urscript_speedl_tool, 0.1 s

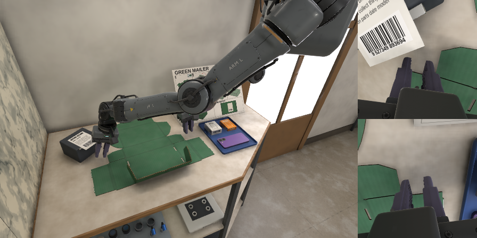R 62 610 821, 6 100 4, 86 -7 50, 20. L -311 605 634, -31 94 -13, 87 34 36, 20. Base. Camera 1449, 1 56 83, 100 -3 0

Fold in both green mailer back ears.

speedl(in_tool([-0.006, -0.002, 0.031, 0.00, 0.00, 0.00]), a=5) # right
rq_move(201) # right
speedl(in_tool([0.003, 0.014, 0.028, 0.00, 0.00, 0.00]), a=5) # left
rq_move(202) # left
set_base([0.000, 0.000, 0.00])
